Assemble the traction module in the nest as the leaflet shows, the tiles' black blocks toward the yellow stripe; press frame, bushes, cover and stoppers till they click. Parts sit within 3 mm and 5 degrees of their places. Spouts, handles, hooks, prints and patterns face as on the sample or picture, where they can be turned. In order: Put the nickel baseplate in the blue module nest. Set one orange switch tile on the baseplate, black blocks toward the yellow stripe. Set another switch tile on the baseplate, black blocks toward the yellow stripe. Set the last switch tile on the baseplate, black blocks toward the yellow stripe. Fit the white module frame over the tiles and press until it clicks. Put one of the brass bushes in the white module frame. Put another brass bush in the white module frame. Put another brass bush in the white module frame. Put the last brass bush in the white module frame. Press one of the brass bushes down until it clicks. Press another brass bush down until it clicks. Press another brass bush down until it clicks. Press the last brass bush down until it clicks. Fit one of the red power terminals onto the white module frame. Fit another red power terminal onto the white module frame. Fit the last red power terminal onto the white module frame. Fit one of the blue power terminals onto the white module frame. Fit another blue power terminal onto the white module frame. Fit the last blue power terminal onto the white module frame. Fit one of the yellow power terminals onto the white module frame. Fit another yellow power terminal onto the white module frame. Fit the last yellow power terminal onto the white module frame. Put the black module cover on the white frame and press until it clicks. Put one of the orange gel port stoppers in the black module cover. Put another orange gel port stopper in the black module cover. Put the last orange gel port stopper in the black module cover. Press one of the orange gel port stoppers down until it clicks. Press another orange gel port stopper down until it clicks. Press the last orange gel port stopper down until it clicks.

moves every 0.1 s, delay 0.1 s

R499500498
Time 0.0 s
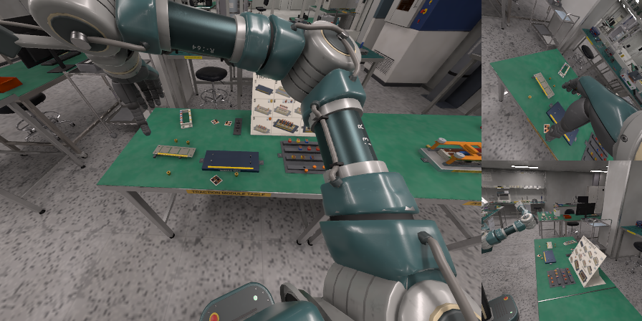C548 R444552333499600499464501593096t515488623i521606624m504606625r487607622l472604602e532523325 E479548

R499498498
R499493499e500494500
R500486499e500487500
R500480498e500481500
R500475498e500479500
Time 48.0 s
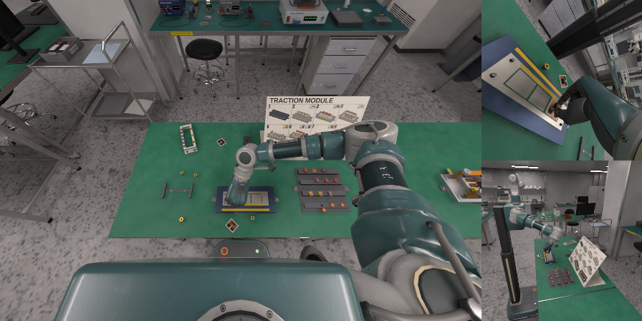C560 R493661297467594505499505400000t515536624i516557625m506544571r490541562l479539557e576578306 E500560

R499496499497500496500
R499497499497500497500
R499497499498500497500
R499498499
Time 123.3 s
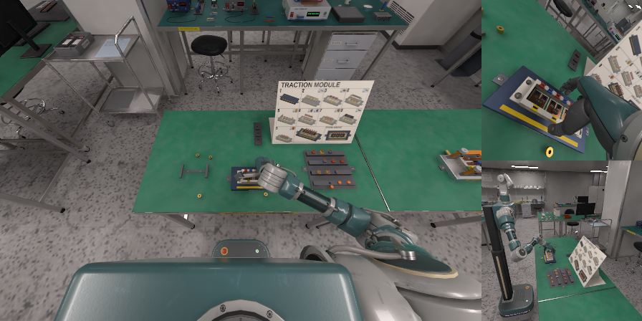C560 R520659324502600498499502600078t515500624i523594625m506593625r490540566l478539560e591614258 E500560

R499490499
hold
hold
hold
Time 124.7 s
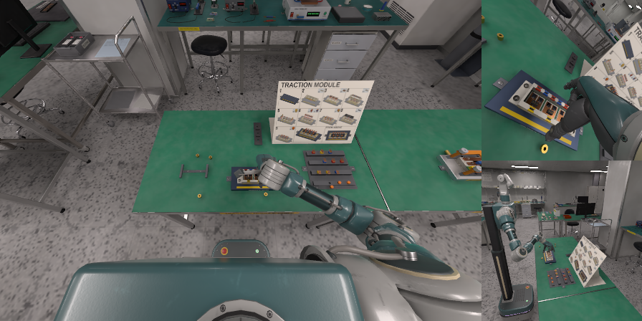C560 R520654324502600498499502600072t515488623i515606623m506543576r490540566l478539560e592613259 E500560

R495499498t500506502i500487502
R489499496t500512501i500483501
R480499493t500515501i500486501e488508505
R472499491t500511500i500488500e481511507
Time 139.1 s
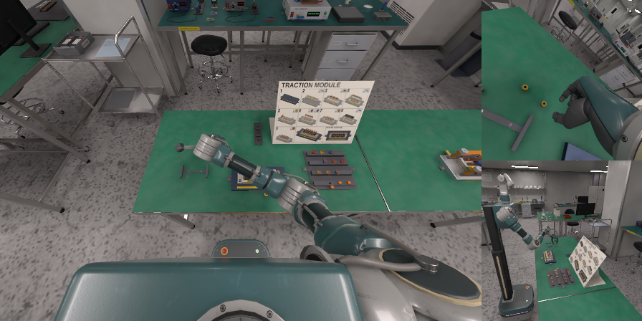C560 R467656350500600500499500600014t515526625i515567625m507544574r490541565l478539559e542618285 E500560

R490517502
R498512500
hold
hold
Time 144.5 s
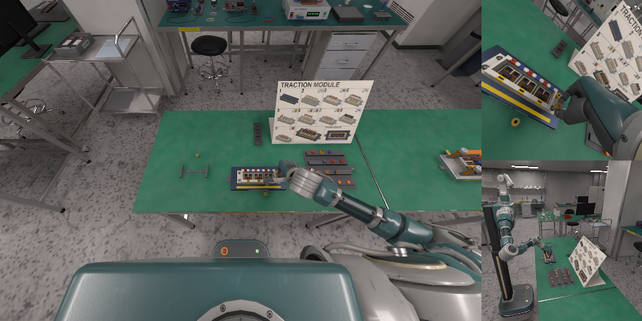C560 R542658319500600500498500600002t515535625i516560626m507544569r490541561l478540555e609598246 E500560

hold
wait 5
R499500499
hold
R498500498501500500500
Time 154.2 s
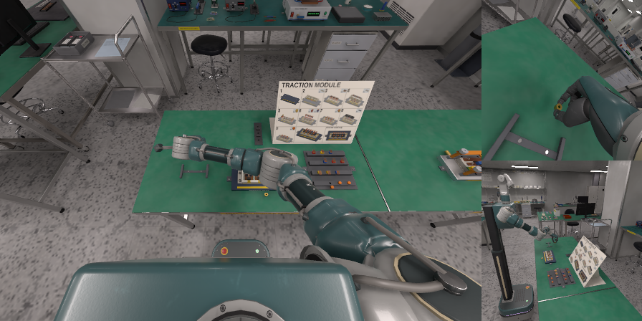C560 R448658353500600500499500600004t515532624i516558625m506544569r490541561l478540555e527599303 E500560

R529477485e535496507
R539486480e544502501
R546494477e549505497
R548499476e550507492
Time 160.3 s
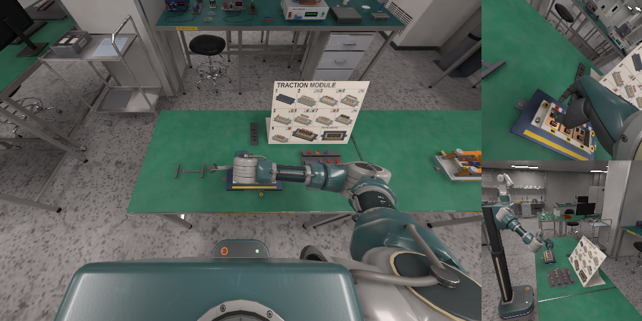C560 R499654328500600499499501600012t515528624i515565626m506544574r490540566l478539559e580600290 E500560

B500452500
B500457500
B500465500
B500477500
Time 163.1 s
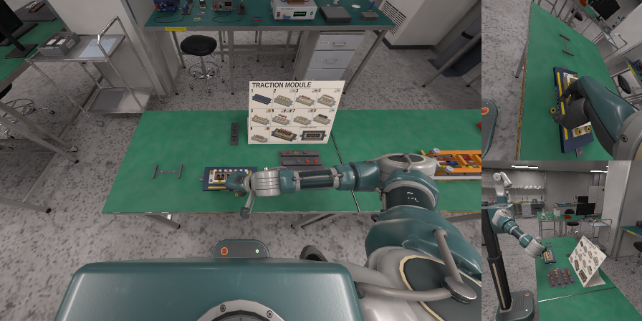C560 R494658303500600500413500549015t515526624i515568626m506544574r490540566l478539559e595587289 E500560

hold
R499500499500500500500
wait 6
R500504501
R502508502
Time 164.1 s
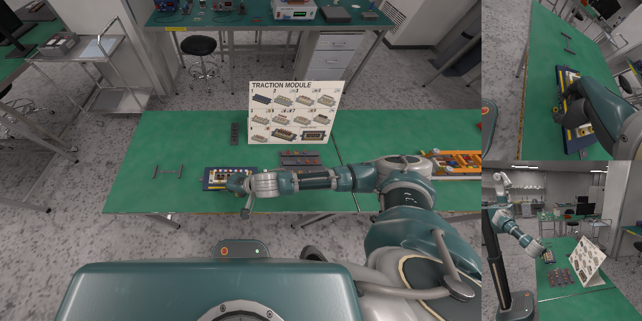C560 R494661303500600500413500549015t515526624i515568626m506544574r490540566l478539559e594588289 E500560

R502510501
R501510500
R500509500
R499508499
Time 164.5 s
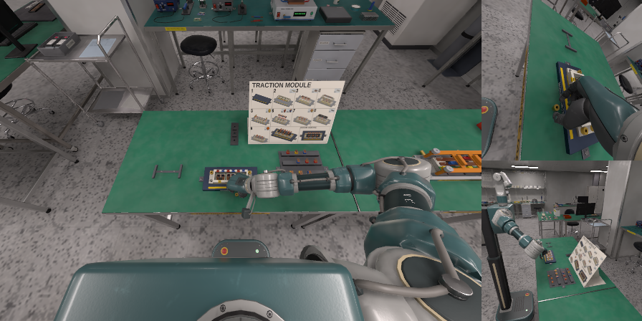C560 R495665304500600500413500549015t515526624i515568626m506544574r490540566l478539559e594589288 E500560

R499505499
hold
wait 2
Rt500505500i500495500
hold
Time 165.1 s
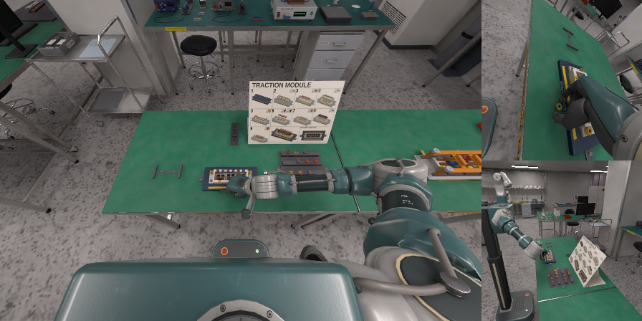C560 R495667304500600500413500549015t515526624i515567626m506544574r490540566l478539559e594590287 E500560

Rt500505500i500494500
Rt500504500i500494500
Rt500504500i501494500
Rt500504500i501494500
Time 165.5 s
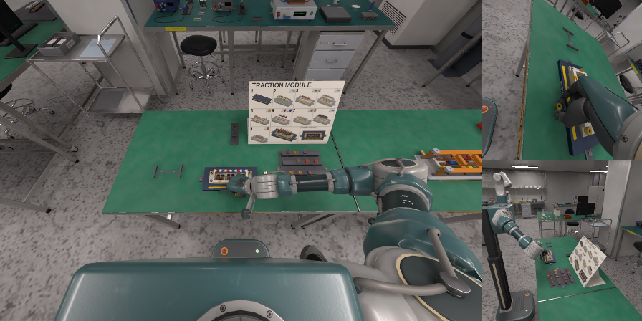C560 R495666304500600500413500549005t515532624i515560626m506544574r490540566l478539559e594590287 E500560

Rt500502499i500496499
Rt501504499i501495498m500500498r500500498l501500498
Rt501507498i501494498m500500497r500500497
Rm500500497r500500497l500500497
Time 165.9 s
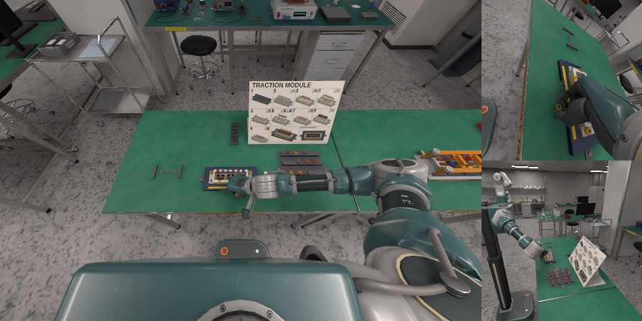C560 R495666304500600500413500549004t515532624i516558626m506544573r490540565l479539558e594590287 E500560

Rm500500497r500500497
hold
hold
R499495499t500506499i501493498m500500498r500501499l501501499
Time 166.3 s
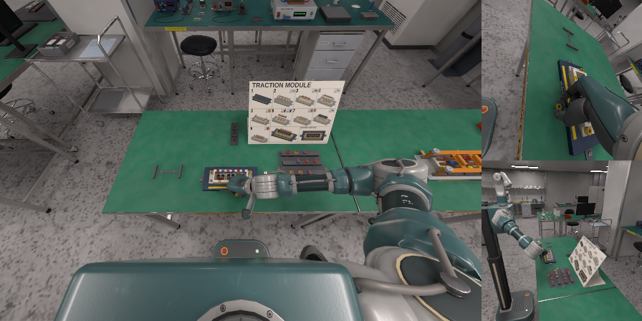C560 R495666304500600500413500549003t515533624i516558626m507544570r490540562l478539556e594590287 E500560

R499488499
R499478500
R499472500
R496473501500503500500
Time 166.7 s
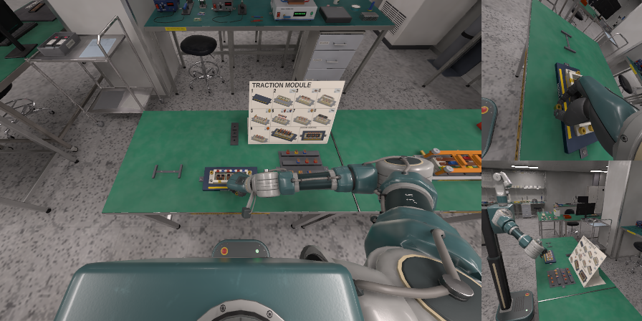C560 R495659304500600500413500549004t515532625i516558626m507544568r490541561l479540555e595586288 E500560

R492479502500507500500e497496506
R489486503500510500500
R487491505500511500500
R485496505500512500500
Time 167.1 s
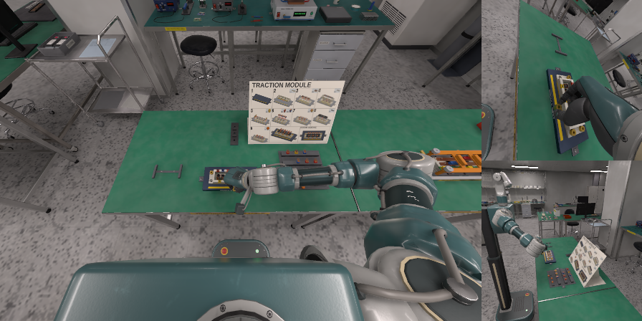C560 R492652306500600500418500558004t515532625i516558626m507544568r490541561l479540555e594586290 E500560

R484497506500514500500
R483499506500515500500
R483499506500516500500
R483500506500516500500
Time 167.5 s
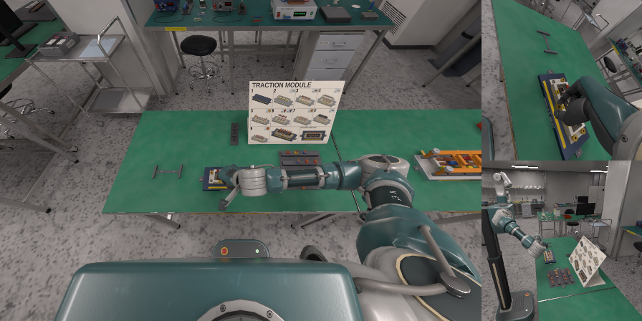C560 R486652308500600499431500573004t515532625i516558626m507544568r490541561l479540555e587593292 E500560

R482499507500517500500e474516506
R481499507501517500500e472515507
R481500507501517499500
R482500507500516499500
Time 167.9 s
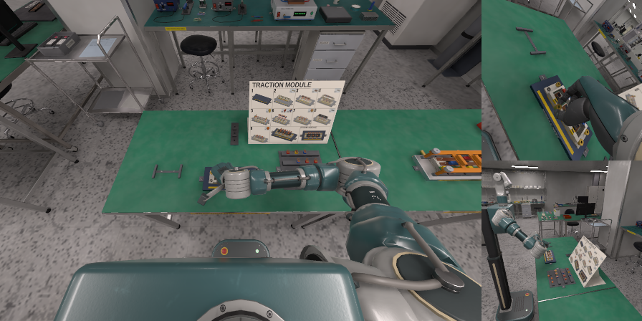C560 R478651312500600500453500588004t515532625i516558626m507544568r490541561l479540555e573601294 E500560

R482499507500516500500
R482500507500516500500
R482500507501517500500t502506498i501495498
R483501507500516500500
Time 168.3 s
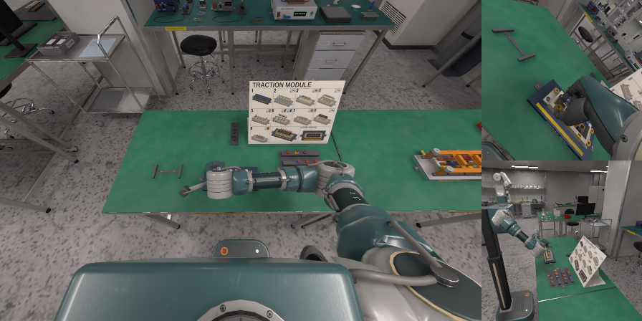C560 R472651315500600499475500597004t515533625i516558626m507544568r490541561l479540555e561607295 E500560

R484502506500515500500
R485504506500513500500e474506500
R486506504501512500500e476505500
R490510503501509500500
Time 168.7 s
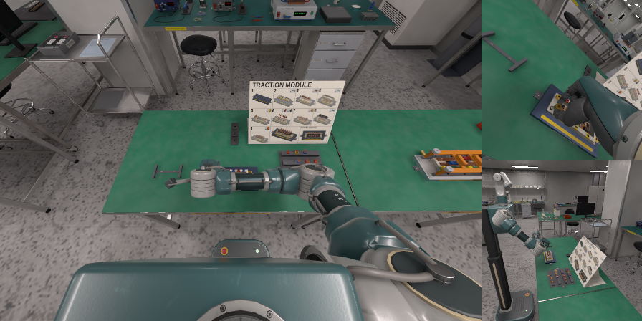C560 R466653318499600499494500600003t516533624i516558626m507544568r490541561l479540555e551610294 E500560

R494514501500505500500
R498511500
hold
hold
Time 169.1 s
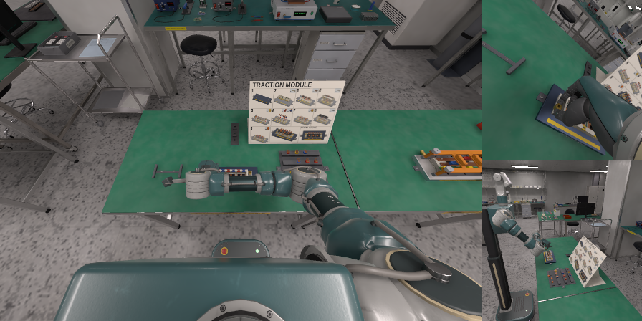C560 R464657318499600499499501600003t516533624i516558626m507544568r490541561l479540555e548612293 E500560

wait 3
Rt499506499
hold
hold
R503501500501500499500
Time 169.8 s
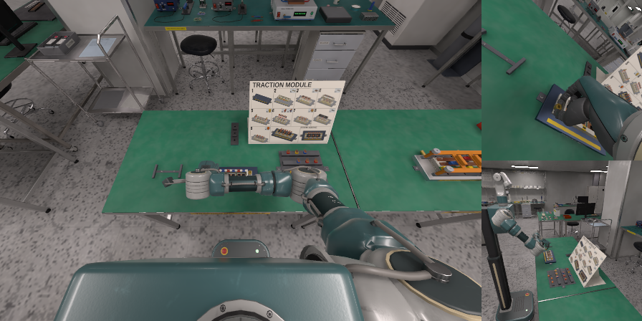C560 R464657318499600499499501600003t515533625i516558626m507544568r490541561l479540555e548612293 E500560

R507503500
R508505500
R506506500
R503507500
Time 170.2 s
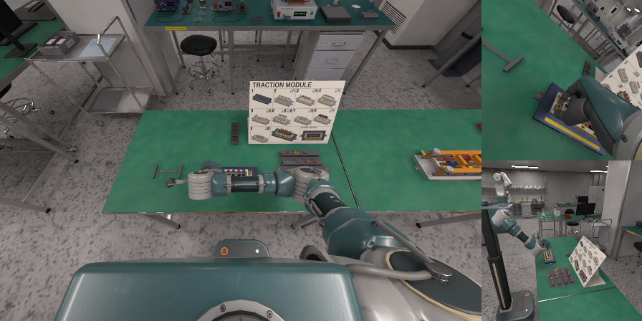C560 R467658319500600500499500600003t515533625i516558626m507544568r490541561l479540555e550612292 E500560

R500507500
R499504499
Rt502506498
hold
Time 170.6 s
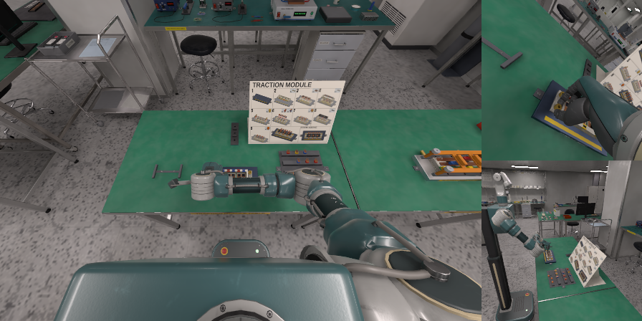C560 R468661319500600500499500600003t515533625i516558626m507544568r490541561l479540555e551612292 E500560

hold
Rt500503499i500497499
Rt499500500i500499500
Rt499499500i500501500
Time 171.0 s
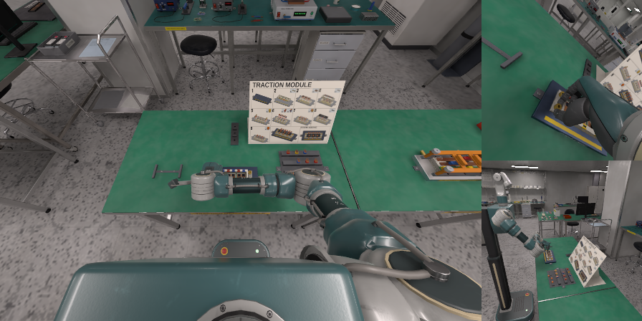C560 R468661319500600500499500600004t516533624i516558626m507544568r490541561l479540555e551612292 E500560

Rt499498500i500502500
Rt500498500i500502500
Rt500497500i500503500
Rt500497500i499505500m500500502r500500502l500500502
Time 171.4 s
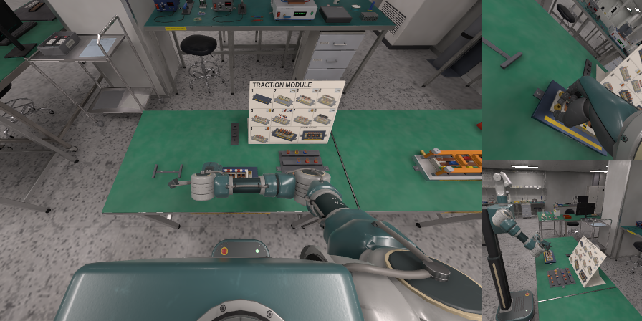C560 R468661319500600500499500600007t515530624i516560626m507544568r490541561l479540555e551612292 E500560

Rt500498500
Rm500500502r500500502
Rm500500502r500500502l500500502
Rm500500502r500500502
Rm500500502r500500502
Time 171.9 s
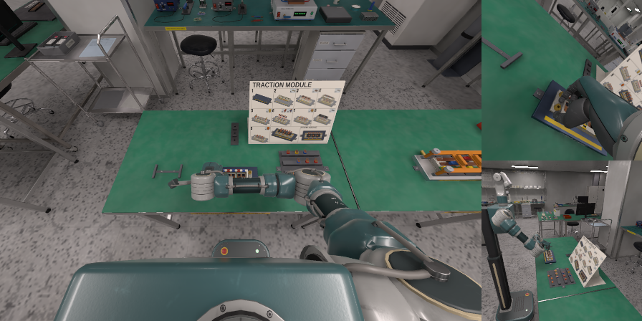C560 R468661319500600500499500600012t515528624i515565626m507544572r490541565l479540558e551612292 E500560

Rm499500502l500499501
Rt500501500
Rm500500501
R499497499m500499501
R499491499
R499485499m500500501
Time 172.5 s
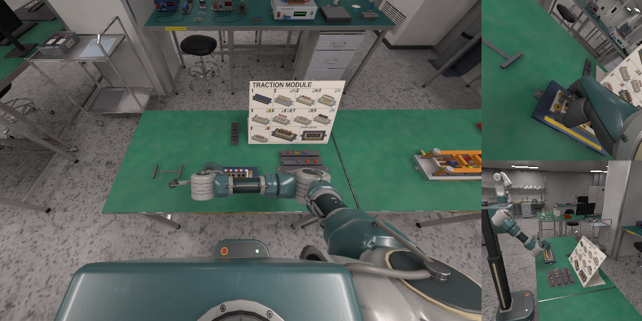C560 R468660319500600500499500600011t515529624i515565626m506543574r490541566l478539559e551612292 E500560

R499483499
R500487499e499494506
hold
hold
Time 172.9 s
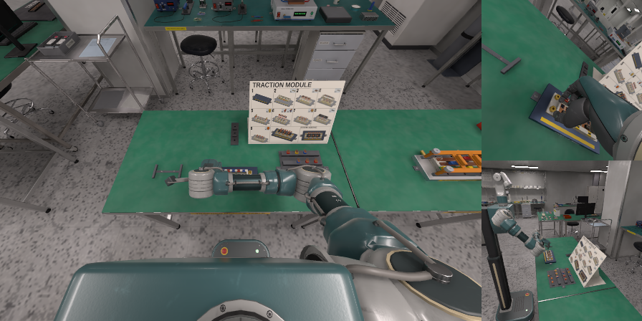C560 R468654319500600500499500600011t515529624i515565626m506544574r490541566l478539559e551611293 E500560

R499500499
hold
Rt500498500i500502500
Rt500490502i499512502
Rt500476502i499526501
Rt500467499i500533498
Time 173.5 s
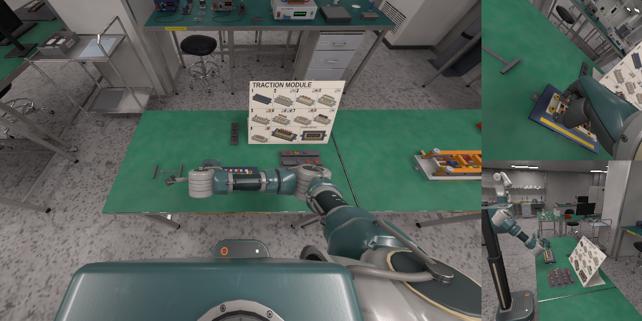C560 R468654319500600500499500600029t515517627i514579628m506544575r490541566l478539559e551611294 E500560

Rt500471497i501526496
Ri501514497
Rt500492498
hold
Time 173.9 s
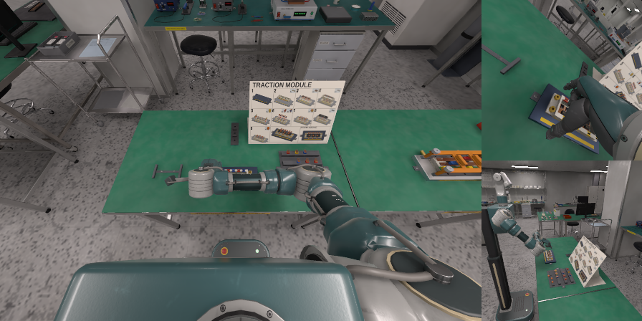C560 R468654319500600500499500600070t515490623i515605624m506544575r490541566l478539559e551611294 E500560

hold
R499500500t500510501i500495501
Rt500512502i500490502
R499500501t500512501i500488501
R499500502t500509498i500487495
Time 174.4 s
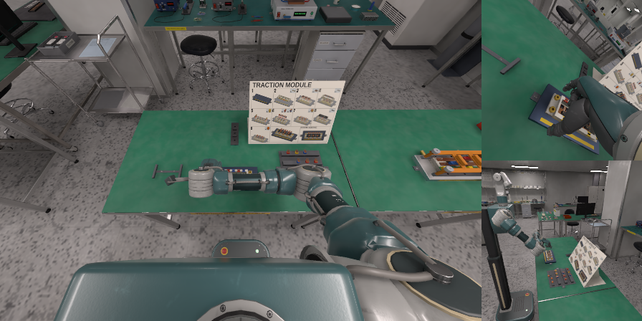C560 R468654319500600500499500600058t515498625i515597625m506544575r490541566l478539559e551610294 E500560

R498500502t500510491i500489490
R498500502t501512484i501489483
R498501503t501509485i501490487
R499501504i500496493
